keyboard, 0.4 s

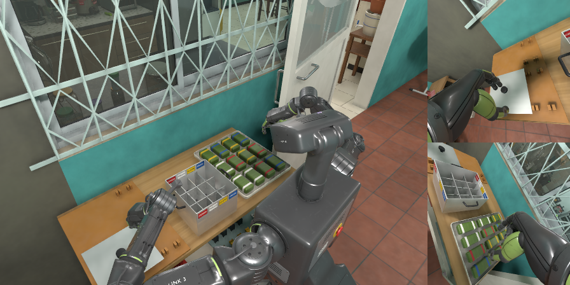R 248 778 1040, -2 99 10, -97 -4 24, 35, tips 15 12 125, 16 81 126, 6 43 74, -10 40 66, -21 39 59. L -239 871 638, -1 100 1, 88 1 -47, 50, tips 15 -14 124, 24 -79 125, 7 -79 125, -10 -40 66, -22 -39 60. Base. Camera 1089, 0 62 78, 100 1 0

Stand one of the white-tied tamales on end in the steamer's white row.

R> a28 f76 s16 i3 q17 z4 L> x1
